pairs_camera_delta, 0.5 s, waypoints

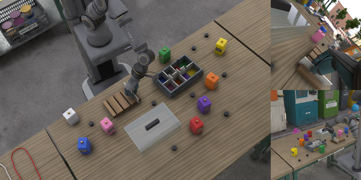R -11 19 1436, 10 51 85, -81 54 -23, 1, tips 13 31 105, 21 45 106, 5 46 106. Base. Camera 1285, -10 -51 -85

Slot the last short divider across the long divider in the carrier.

position x=-1 y=-8 z=-14 grip=-1 thumb thumb_x=+1 thumb_y=+10 thumb_z=-4 index index_x=-1 index_y=-5 index_z=-2 middle middle_x=-1 middle_y=-5 middle_z=-2
